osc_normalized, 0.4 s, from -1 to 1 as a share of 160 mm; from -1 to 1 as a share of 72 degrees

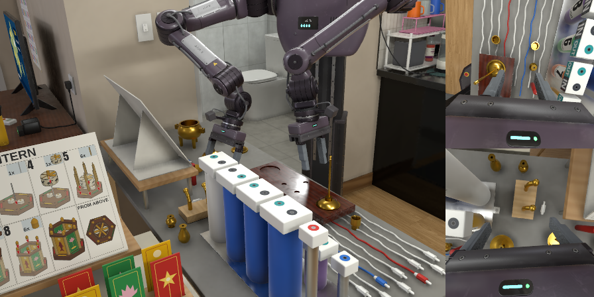R 412 -258 151, 37 -21 -91, -50 -87 0, 110. L 448 41 209, 14 20 -97, 80 -60 0, 56. Base. Camera 1552 199 733, -86 -33 -39, -34 94 -5

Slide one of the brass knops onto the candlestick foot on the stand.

[0.000, 0.000, 0.000, 0.000, 0.000, 0.000, -1.00, 0.090, -0.046, -0.188, 0.033, -0.046, -0.404, -0.01, 0.000, 0.000, 0.000]
